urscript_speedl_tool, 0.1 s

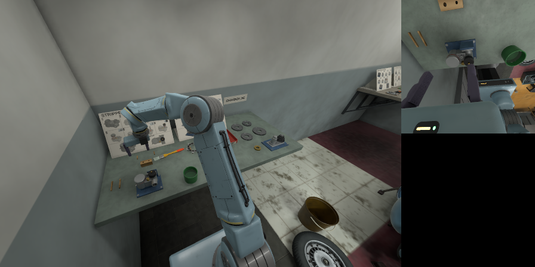R -269 456 488, 0 100 1, 88 0 47, 72. Camera 1468, 0 60 80, 100 0 0

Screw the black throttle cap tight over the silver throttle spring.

speedl(in_tool([0.005, -0.005, -0.004, -0.02, 0.01, -0.28]), a=5)
rq_move(0)
